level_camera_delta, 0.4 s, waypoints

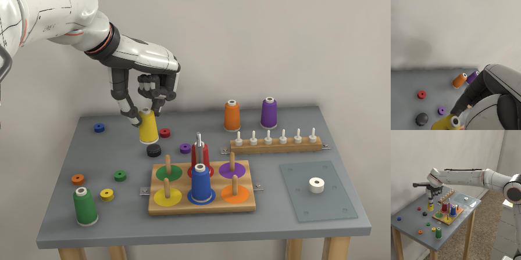R -120 489 804, 1 100 3, 74 -3 67, 12, tips 22 42 176, 22 88 178, 9 64 89, -14 60 80, -31 60 73. Camera 627, -3 55 83, 100 5 0

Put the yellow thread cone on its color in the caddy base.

R539503385499499500488t501515496i502486496m500500500r500500501l500500500
